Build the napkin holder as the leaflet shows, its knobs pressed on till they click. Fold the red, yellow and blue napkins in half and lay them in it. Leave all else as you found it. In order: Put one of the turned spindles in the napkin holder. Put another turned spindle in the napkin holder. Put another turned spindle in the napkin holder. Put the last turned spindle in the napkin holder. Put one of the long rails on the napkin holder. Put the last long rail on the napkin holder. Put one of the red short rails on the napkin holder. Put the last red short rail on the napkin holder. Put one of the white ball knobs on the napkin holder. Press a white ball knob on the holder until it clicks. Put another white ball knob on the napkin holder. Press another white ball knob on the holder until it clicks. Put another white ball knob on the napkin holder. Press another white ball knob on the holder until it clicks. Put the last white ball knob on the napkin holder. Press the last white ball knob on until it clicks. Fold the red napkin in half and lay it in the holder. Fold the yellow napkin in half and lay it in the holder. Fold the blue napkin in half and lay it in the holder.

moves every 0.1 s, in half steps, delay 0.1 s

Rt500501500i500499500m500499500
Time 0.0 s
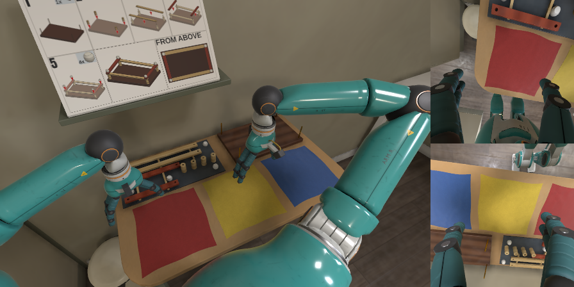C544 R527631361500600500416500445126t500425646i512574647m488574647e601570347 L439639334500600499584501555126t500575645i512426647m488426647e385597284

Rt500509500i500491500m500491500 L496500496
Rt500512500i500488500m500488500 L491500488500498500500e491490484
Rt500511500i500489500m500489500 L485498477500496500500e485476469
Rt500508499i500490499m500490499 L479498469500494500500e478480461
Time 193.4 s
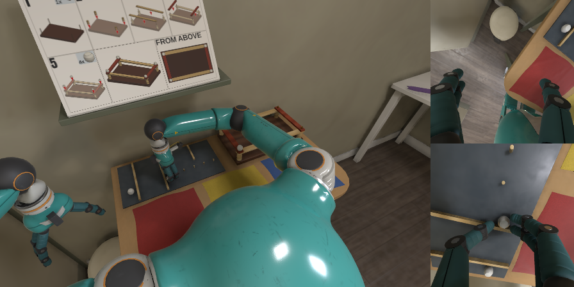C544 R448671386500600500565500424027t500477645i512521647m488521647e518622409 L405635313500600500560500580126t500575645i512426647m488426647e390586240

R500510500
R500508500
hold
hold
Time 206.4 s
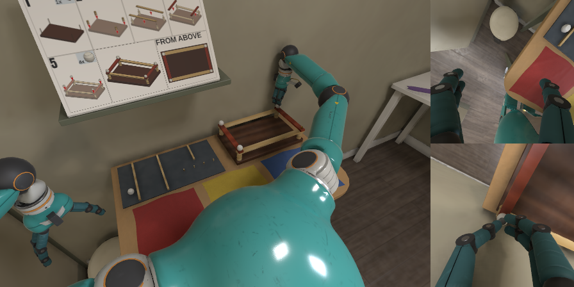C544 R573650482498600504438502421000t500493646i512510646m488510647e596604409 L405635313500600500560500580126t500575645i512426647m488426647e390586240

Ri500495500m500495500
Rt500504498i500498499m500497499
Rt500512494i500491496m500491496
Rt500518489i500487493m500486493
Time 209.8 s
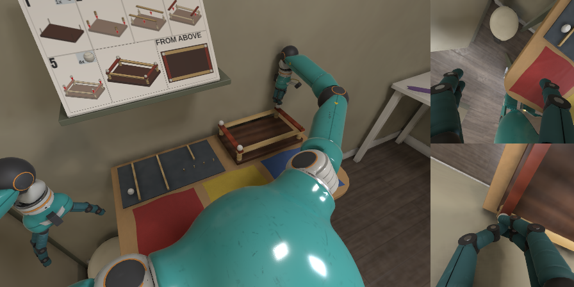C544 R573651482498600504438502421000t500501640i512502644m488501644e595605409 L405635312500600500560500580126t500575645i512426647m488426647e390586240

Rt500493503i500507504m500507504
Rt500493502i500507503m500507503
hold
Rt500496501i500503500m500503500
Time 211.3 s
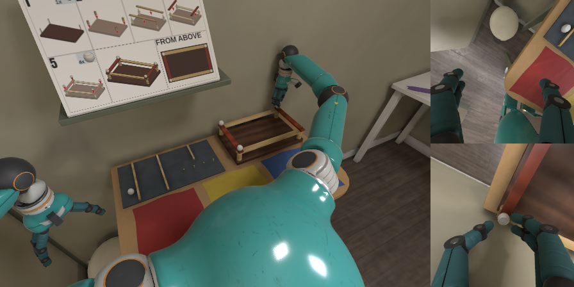C544 R573651482498600504438502421029t500477645i512523647m488522647e595604409 L405635313500600500560500580126t500575645i512426647m488426647e390586240

R500506500
R500510500
R500514500
R500516500
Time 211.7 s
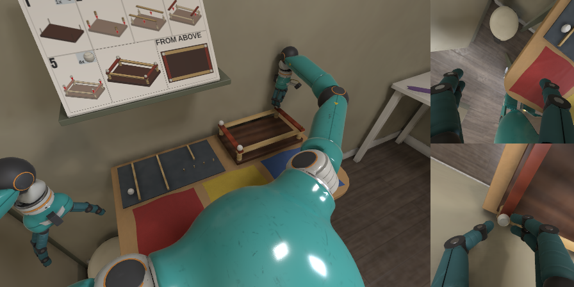C544 R573652482498600504438502421028t500477645i512522646m488522647e596605409 L405635313500600500560500580126t500575645i512426647m488426647e390586240

R500514500
R502512500
R502510500
hold
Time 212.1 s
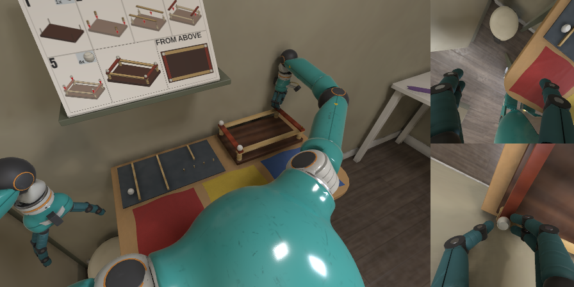C544 R573655482498600504438502421028t500477645i512522646m488522647e596606409 L405635313500600500560500580126t500575645i512426647m488426647e390586240

hold
Rt500501500i500499500m500498500
Rt500504500i500496500m500495500
hold
Rt500504500i500496500m500495500
Rt500504500i500496500m500495500
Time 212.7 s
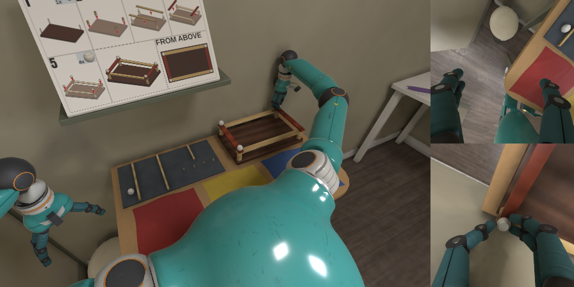C544 R573656482498600504438502421022t500480645i512519646m488518647e596606409 L405635313500600500560500580126t500575645i512426647m488426647e390586240

Rt500504500i500496500m500495500
Rt500504500i500496500m500498500
Rt500501500i500499500
Rt500503499i500498499m500497499
hold
Rt500504499i500497499m500495499
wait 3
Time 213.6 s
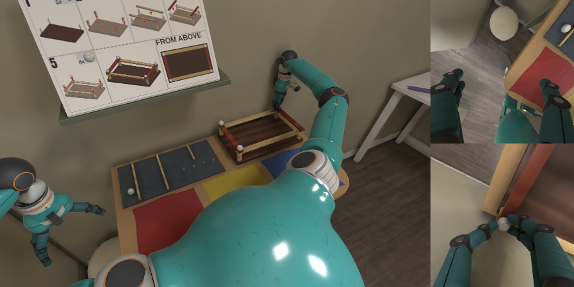C544 R573655482498600504438502421014t500484646i512516646m488515647e596606409 L405635313500600500560500580126t500575645i512426647m488426647e390586240

R500498500
hold
R500496500
hold
R500494500
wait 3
Rt500502499i500498499m500498499
Rt500499500i500499500m500499500
Rt500498500i500502500m500502500
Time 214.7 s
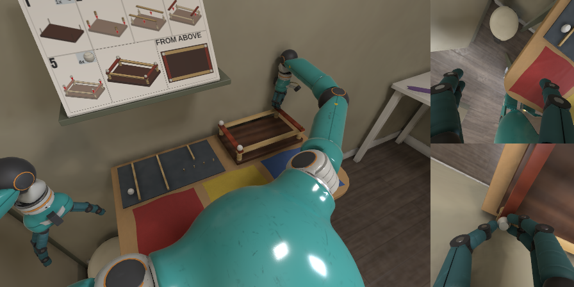C544 R573655482498600504438502421015t500484646i512516647m488515648e596606409 L405635313500600500560500580126t500575645i512426647m488426647e390586240

Rt500497500i500503500m500503500
Rt500496500i500504500m500504500
Rt500494500i500506500m500508499
Ri500504500m500506499
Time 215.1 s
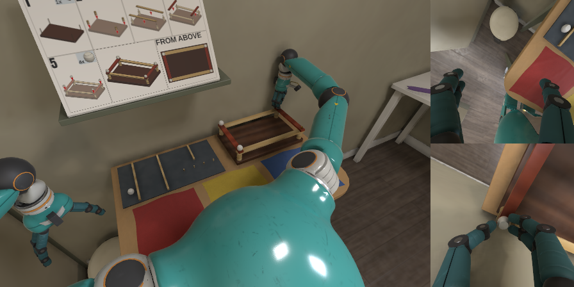C544 R573654482498600504438502421022t500480646i512520647m488519648e596606409 L405635313500600500560500580126t500575645i512426647m488426647e390586240

Rm500503499
hold
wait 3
R500492500
R498482500
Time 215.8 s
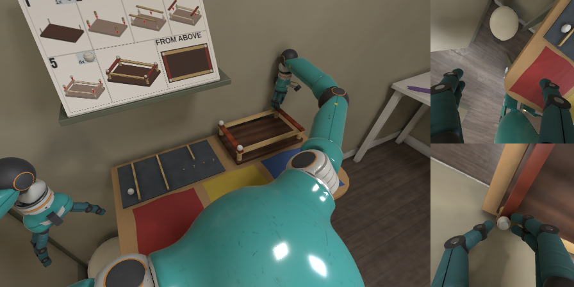C544 R573655482498600504438502421030t500476646i512523647m488523647e596606409 L405635313500600500560500580126t500575645i512426647m488426647e390586240

R496480496
R494482490
R487488477
R478496463
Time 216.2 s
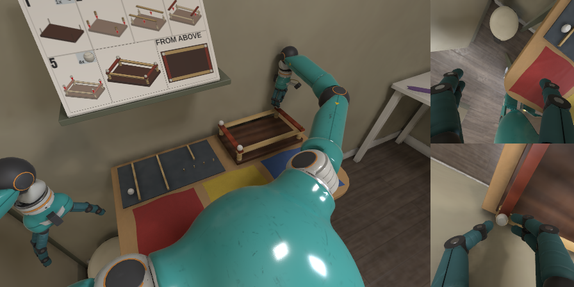C544 R572650481498600504438502421030t500476646i512523647m488523647e598604408 L405635313500600500560500580126t500575645i512426647m488426647e390586240

R472500451
R465500448
R459500448498496502500
R452500450498492504500
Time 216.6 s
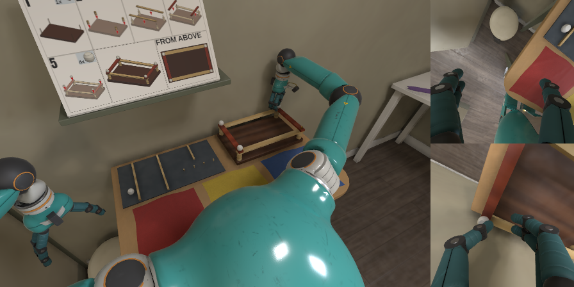C544 R567650472499600504438503421030t500476646i512523647m488523647e603601404 L405635313500600500560500580126t500575645i512426647m488426647e390586240

R442502451498488504500
R431504449498486502500
R428504449496484502500
R426504449496482504500
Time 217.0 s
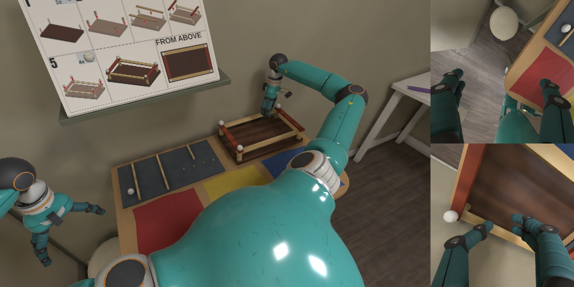C544 R554651460497600503445501417030t500476646i512523647m488523647e605600402 L405635313500600500560500580126t500575645i512426647m488426647e390586240

R426506449496482504500
R428506449496484504500
R428504449496484504500
R428504449496484504500e471512519
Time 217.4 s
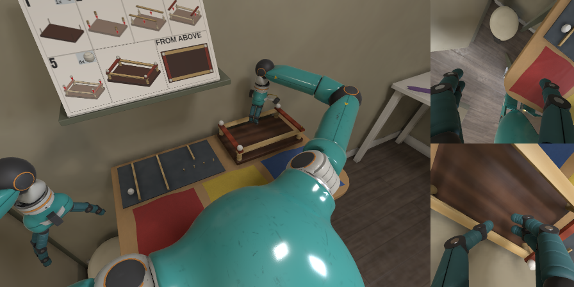C544 R537652447494600500457498410030t500476646i512523647m488523647e601603406 L405635313500600500560500580126t500575645i512426647m488426647e390586240

R428504449498484502500e469510522
R428504449498482504500
R428504453496482504500
R430506455496482504500
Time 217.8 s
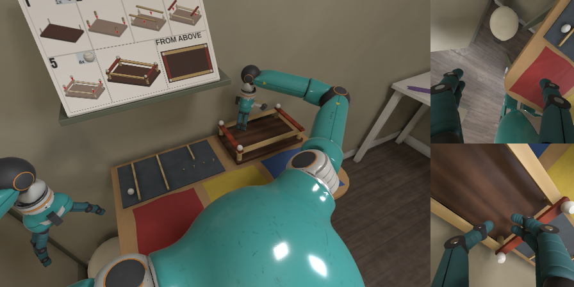C544 R521653436492600498470495405030t500476646i512523647m488523647e593606411 L405635313500600500560500580126t500575645i512426647m488426647e390586240

R430506461498482506500
R432508463498482508500
R432508465498480510500
R432512465500480508500
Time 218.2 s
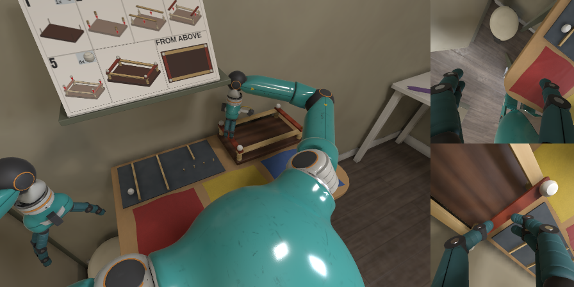C544 R508654428489599495481493402030t500476646i512523647m488523647e586610414 L405635313500600500560500580126t500575645i512426647m488426647e390586240

R434518463502482502500
R436524463504482498500
R438526461504482496500
R436526461504482496500
